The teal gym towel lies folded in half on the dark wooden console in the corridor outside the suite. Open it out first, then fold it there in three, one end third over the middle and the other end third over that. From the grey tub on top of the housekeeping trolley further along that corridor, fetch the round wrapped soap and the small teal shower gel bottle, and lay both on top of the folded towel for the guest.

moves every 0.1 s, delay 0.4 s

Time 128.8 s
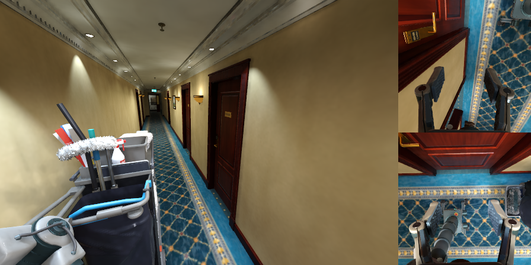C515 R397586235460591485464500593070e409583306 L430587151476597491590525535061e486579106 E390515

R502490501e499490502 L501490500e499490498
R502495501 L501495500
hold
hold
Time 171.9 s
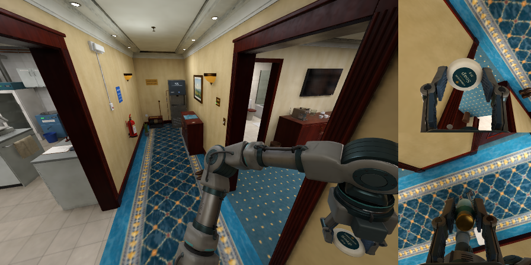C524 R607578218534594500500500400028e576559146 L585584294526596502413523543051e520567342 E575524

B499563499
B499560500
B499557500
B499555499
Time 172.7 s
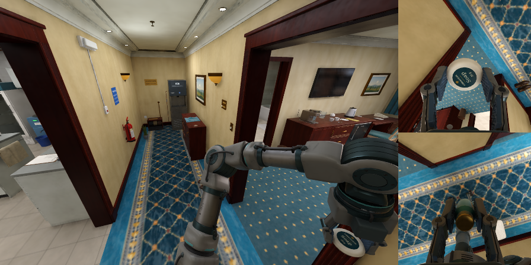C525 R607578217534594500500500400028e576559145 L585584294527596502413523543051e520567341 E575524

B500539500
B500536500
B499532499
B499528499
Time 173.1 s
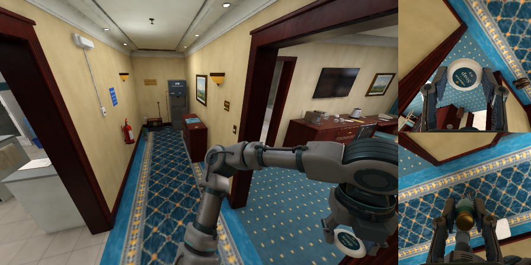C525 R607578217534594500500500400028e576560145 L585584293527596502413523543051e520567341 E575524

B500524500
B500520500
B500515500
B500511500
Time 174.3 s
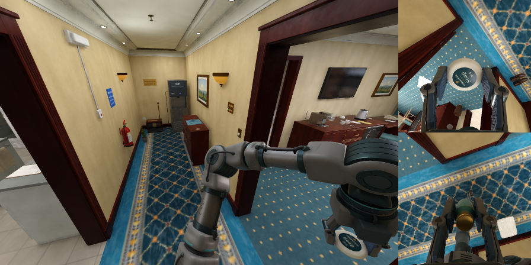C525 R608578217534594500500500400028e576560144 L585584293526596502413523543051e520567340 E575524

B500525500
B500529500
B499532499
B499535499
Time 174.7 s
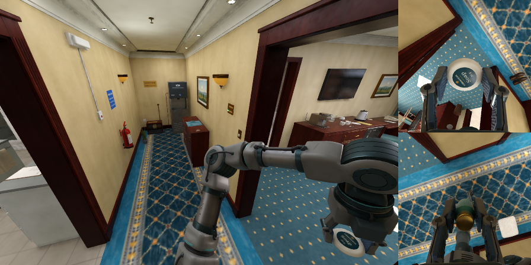C524 R607578218534594501500501400028e575560149 L585584295526596503413523543051e519568345 E575524

B499538499
B500541499
B500545499
B499549498
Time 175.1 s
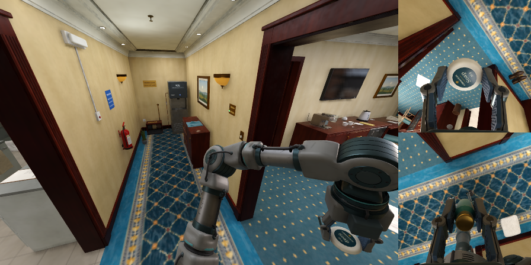C524 R607578219534594500500500400028e575559149 L585584295526596502413523543051e518568344 E575524

B499552498
B499555499
B499558499
B499560499
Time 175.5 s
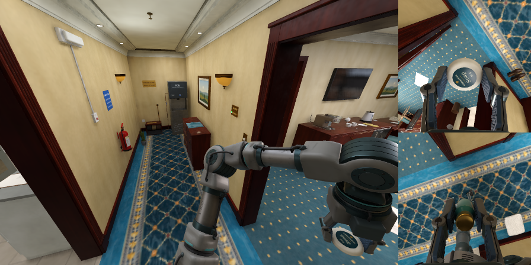C524 R607578218534594500500500400028e575559148 L585584295526596503413523543051e519568344 E575524

B499562498
B499564498
B499566498
B499567499
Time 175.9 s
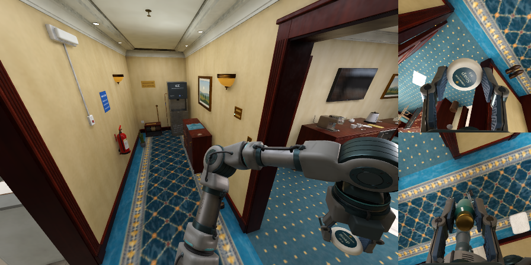C524 R607578219534594500500500400028e574559152 L585584295526596503413523543051e518568348 E575524

B499569499
B499571498
B499572498
B499573498
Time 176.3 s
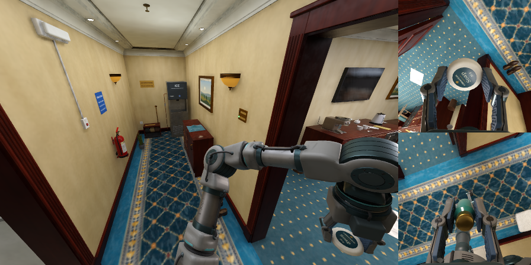C524 R607578218534594500500500400028e575559148 L585584295526596502413523543051e519568343 E575524

B499573498
B499574498
B499574498
B499574498
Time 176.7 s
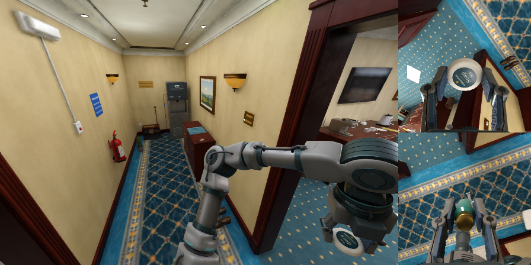C524 R607578218534594500500500400028e575559148 L585584295526596503413523543051e519568343 E575524

B499574498
B499574499
B499573499
B499572498
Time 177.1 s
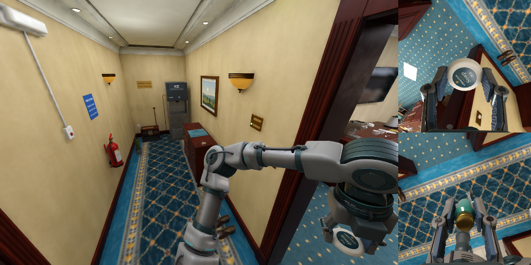C524 R607578218534594500500500400028e576559147 L585584294526596502413523543051e519567343 E575524

B499571498
B499570498
B499568498
B499566498
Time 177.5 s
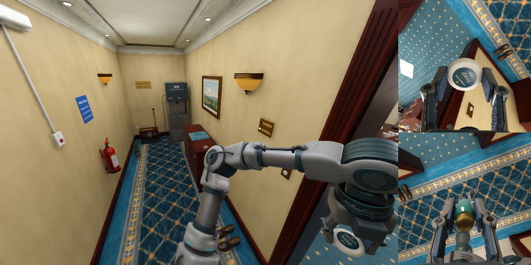C524 R607578218534594500500500400028e576559146 L585584294526596502413523543051e519567342 E575524

B499565499
B499563499
B499560498
B499558498
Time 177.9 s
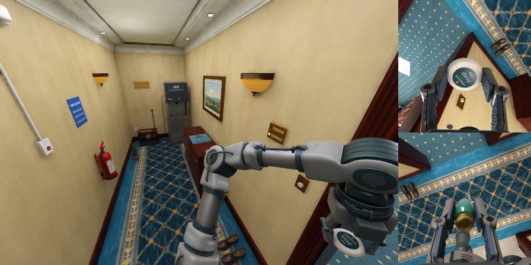C524 R607578218534594500500500400028e576559146 L585584294527596502413523543051e520567342 E575524

B499556499
B499553499
B499549499
B499547499
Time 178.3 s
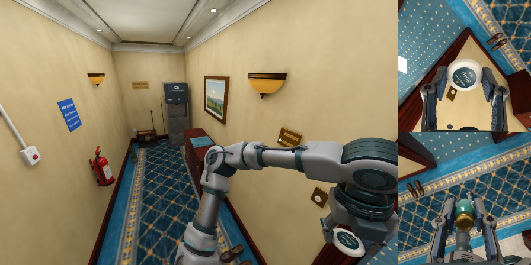C525 R607578218534594500500500400028e576559145 L585584294527596502413523543051e520567341 E575524

B500544499
B500540499
B499536499
B499533499
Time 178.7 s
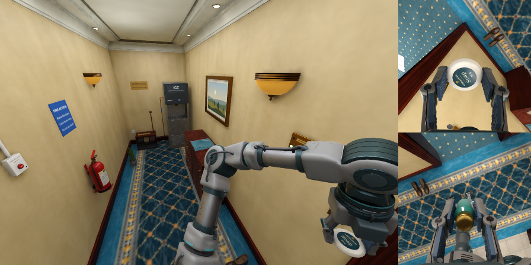C525 R607578217534594500500500400028e576559145 L585584294527596502413523543051e520567341 E575524

B500529499
B500525499
B500522500
B500518500
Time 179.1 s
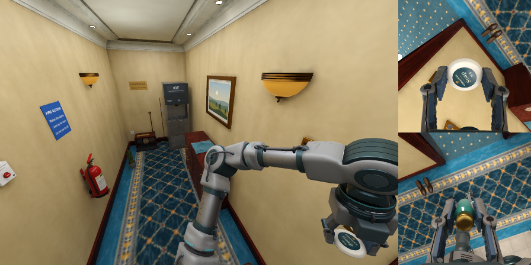C525 R608578217534594500500500400028e576560144 L585584293527596502413523543051e520567340 E575524

B500514499
B499510499
B499506500
hold
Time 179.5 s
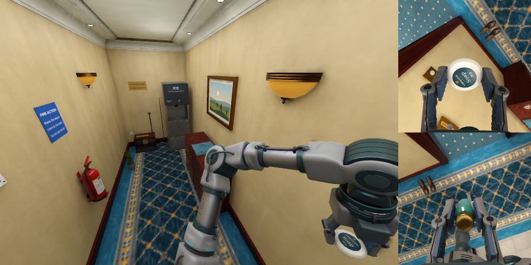C525 R608578217534594500500500400028e576560144 L585584293527596502413523543051e520567340 E575524

hold
hold
hold
hold
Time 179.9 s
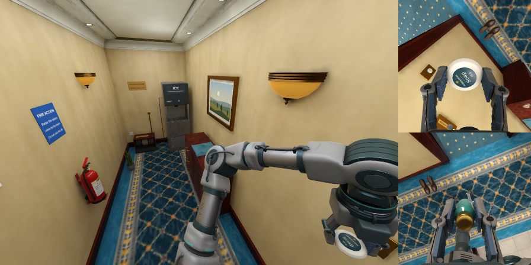C525 R608578217534594500500500400028e576560144 L585584293526596502413523543051e520567340 E575524

hold
hold
E491505
E467519
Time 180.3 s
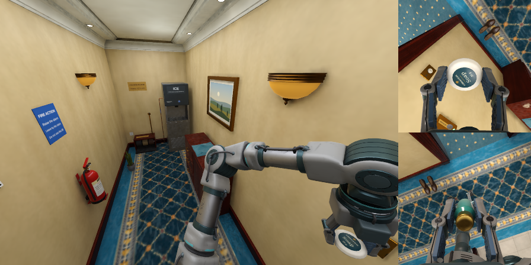C524 R608578217534594500500500400028e576560146 L585584293526596502413523543051e520567342 E575524

E435539
E402558
E377573
E365581
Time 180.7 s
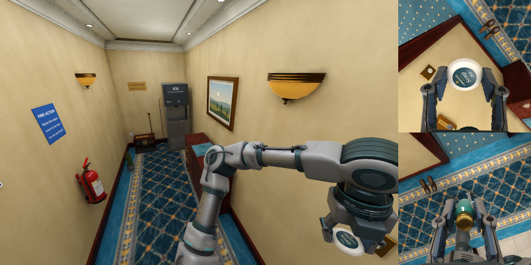C525 R607578219534594500501500400028e576559147 L585584295526596503412523542051e519567342 E575524

E367580
E382570
E410553
E446532
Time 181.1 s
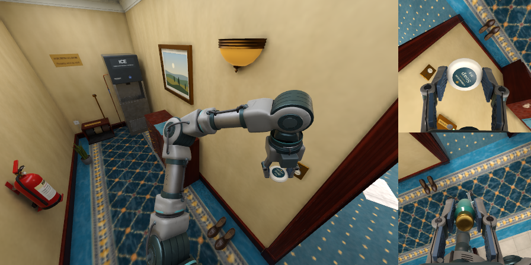C537 R603573257532594512536500407028e600554179 L555579320524596512403523508051e476562341 E554537

hold
hold
hold
hold
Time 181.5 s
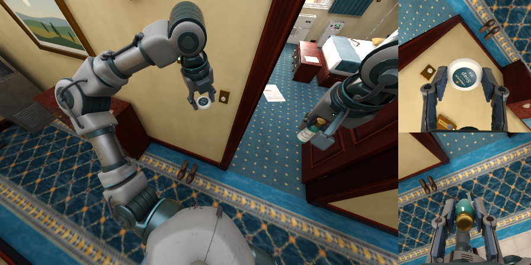C555 R574566308521594527578500438028e611548239 L500572338515596522412523458051e422555316 E523555

hold
hold
hold
B500502500
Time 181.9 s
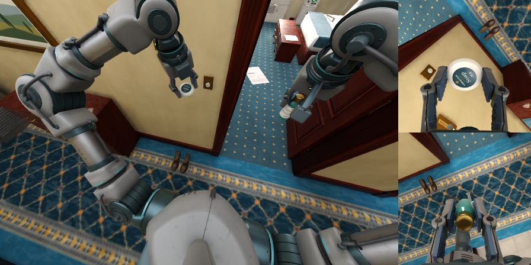C558 R567565314519594529584500445028e610547249 L491571338513596523416523450051e415555309 E518558

B500507500
B500513500
B500519501
B499525501
B499530501
B500534501
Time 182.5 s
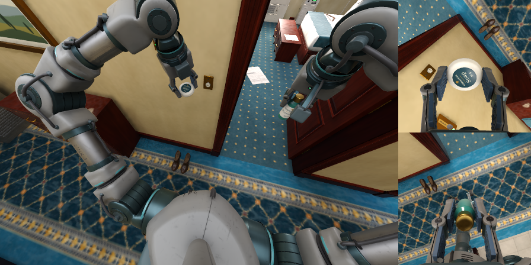C558 R567565315518594529584500445028e608547249 L491571338512596524416523450051e414555310 E518558

B500538501
B499543501
B499547501
B499550502
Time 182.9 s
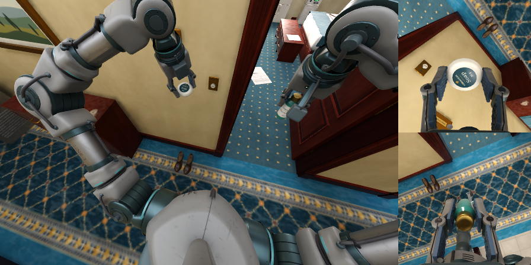C558 R565565315519594529584500445028e607546250 L489571338512596524416523450051e412555309 E518558

B499554502
B499558502
B500562502
B500565502
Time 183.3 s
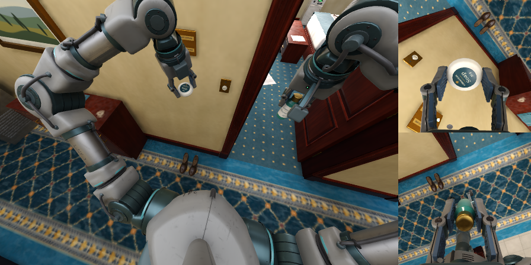C558 R566565315519594529584500445028e610546249 L490571338512596523416523450051e415555309 E518558

B499567502
B498568502
B499570502
B499571502
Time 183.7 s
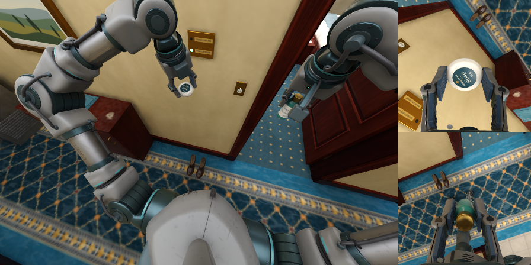C558 R566565315519594529584500445028e610546249 L490571338512596524416523450051e416555309 E518558

B499572502
B499572502
B499573502
B499572502
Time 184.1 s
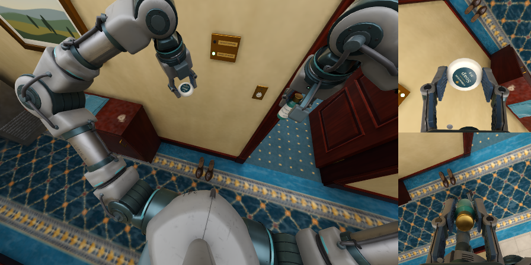C558 R566565315519594529584500445028e612546248 L490571338513596523416523450051e417555308 E518558

B499572503
B499570503
B499569502
B499567502
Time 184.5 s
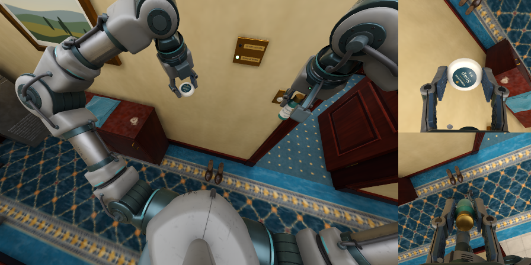C558 R567565315519594529584500445028e613547248 L491571338512596523416523450051e418555308 E518558

B499564502
B499561502
B499559502
B499556501
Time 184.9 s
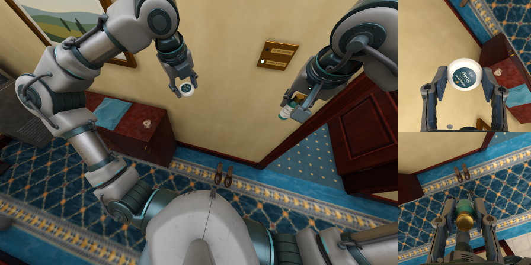C558 R567565314519594529584500445028e614547248 L491571338513596523416523450051e419555308 E518558

B499551501
B500547502
R504499497 L504498497 B500543502
B499539501
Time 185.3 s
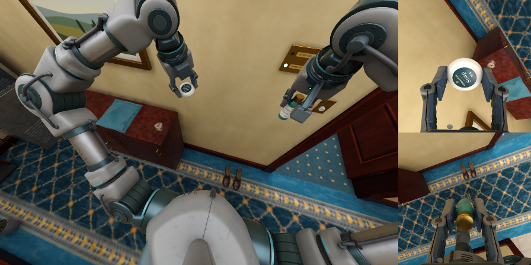C559 R567565314519594529584500445028e611547248 L491571338513596523416523450051e416554309 E518558

B499535501
B500530501
B500524501
B500519500
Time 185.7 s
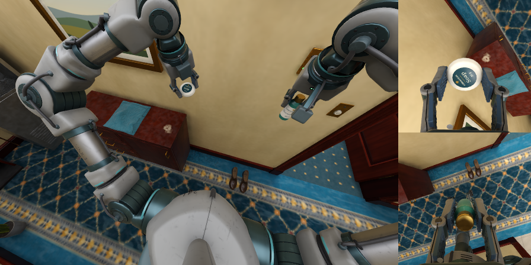C559 R568565314519594529584500445028e614547247 L492571337513596523416523450051e419554308 E518558

B500514500
B500508500
B500503500
B500503500
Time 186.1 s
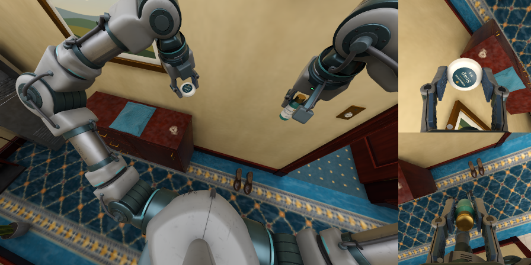C559 R568565314519594529584500445028e614547248 L492571337513596523416523450051e419554308 E518558

B500507501
B500513501
B500519500
B500524500
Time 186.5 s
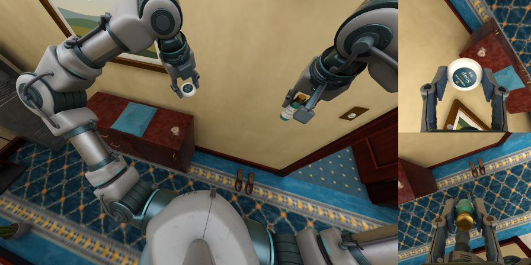C559 R569565314519594529584500445028e613547248 L493571337513596523416523450051e418554309 E518558

B500529501
B501534502
B501538502
B500542501
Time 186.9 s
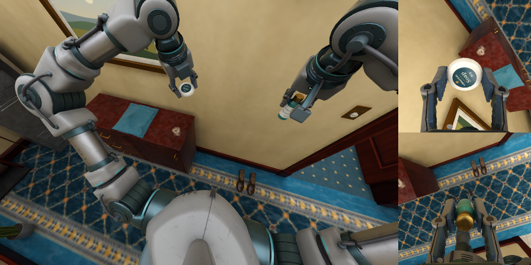C558 R566565315518594529584501445028e607547250 L490571338512596524416522450051e412555310 E518558

B500545501
B501549502
B501553502
B501557502
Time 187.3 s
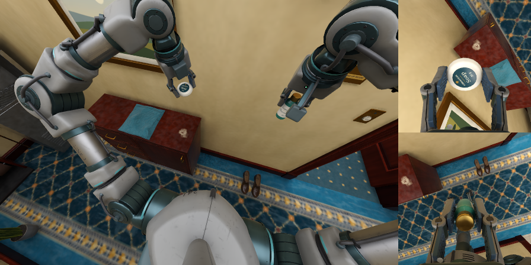C558 R565565315519594529584500445028e609546249 L489571338513596523416523450051e414555309 E518558

B501561502
B501564502
B501566502
B501568503
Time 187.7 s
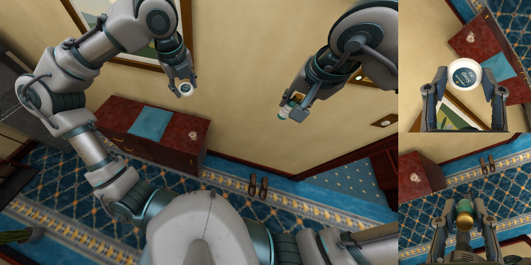C558 R566565315519594529584500445028e610546249 L490571338512596524416523450051e416555309 E518558

B501570503
B501571503
B501572502
B500572502
